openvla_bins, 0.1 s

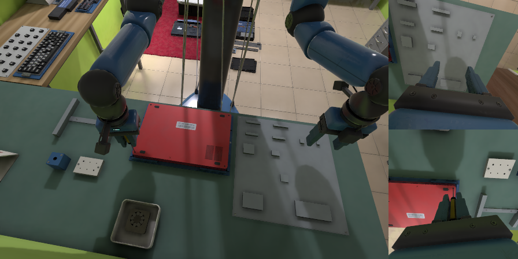R -191 34 598, -2 52 86, -100 6 -6, 18. L 360 34 567, -1 52 85, 99 14 -7, 63. Base. Camera 633, 2 -52 -86

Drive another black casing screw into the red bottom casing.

128 128 128 128 128 128 1 128 128 128 128 128 128 171 128 128 128
